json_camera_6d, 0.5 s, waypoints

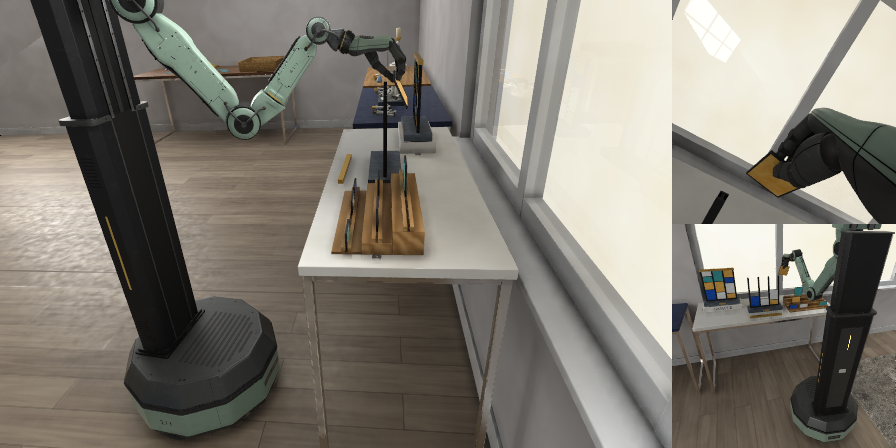R 179 -456 1282, 55 71 45, 83 -41 -37, 0, tips 20 47 149, 28 67 150, 5 66 150, -16 67 145. Base. Camera 1381, -5 -89 -46
{"arm": {"position": [0.179, -0.456, 1.282], "rotation": [0.078, -0.577, 0.813, 0.835, -0.408, -0.370], "gripper": 0.000, "thumb": [0.020, 0.047, 0.149], "index": [0.028, 0.067, 0.150], "middle": [0.005, 0.066, 0.150], "ring": [-0.016, 0.067, 0.145]}, "base": [0.000, 0.000, 0.000]}

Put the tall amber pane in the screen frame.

{"arm": {"position": [0.174, -0.593, 1.436], "rotation": [0.106, -0.467, 0.878, 0.989, -0.042, -0.141], "gripper": 0.000, "thumb": [0.020, 0.066, 0.142], "index": [0.027, 0.057, 0.146], "middle": [0.005, 0.060, 0.146], "ring": [-0.016, 0.066, 0.145]}, "base": [0.000, 0.000, 0.000]}
